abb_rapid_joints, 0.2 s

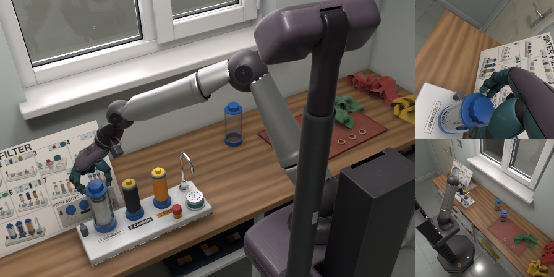R joints -19 40 34 79 -4 36 -32, 471 454 1007, 0 -3 -100, 25 97 -3, 55, tips 15 11 124, 24 82 126, 6 82 126, -10 41 66, -21 39 59. Torso joints 666. Base. Camera -507 595 1868, 70 -37 -61, -49 -87 -4
MoveAbsJ [-19.3,40.3,34.4,78.6,-4.2,35.5,-31.9], vmax, fine, tool0;
g_MoveTo 55.5;
Set_thumb [14.7,11.4,124.5];
Set_index [24.1,81.9,125.7];
Set_middle [5.8,81.9,125.7];
Set_ring [-9.8,40.6,65.8];
Set_little [-21.3,38.7,59.2];
Set_torso [665.6];
Set_base [0.0,0.0,0.0];

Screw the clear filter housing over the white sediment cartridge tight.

MoveAbsJ [-13.1,53.8,49.4,62.9,-4.8,59.2,-65.1], vmax, fine, tool0;
g_MoveTo 55.3;
Set_thumb [14.8,11.3,124.5];
Set_index [24.0,82.4,125.7];
Set_middle [5.8,82.2,125.7];
Set_ring [-9.8,40.6,65.3];
Set_little [-21.1,38.6,59.1];
Set_base [0.0,-0.1,0.0];
